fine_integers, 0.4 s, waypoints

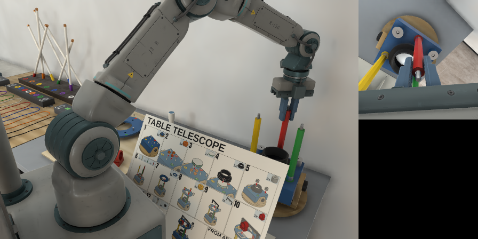R 656 -98 246, 0 0 -100, 85 -53 0, 18. Base. Camera -87 -481 619, 56 69 -45, 78 -63 1
65584,-9802,24637,-27465,-15187,-30,1798,0,0,0

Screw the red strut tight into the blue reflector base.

65461,-9869,24536,-31426,-375,157,897,4,0,2
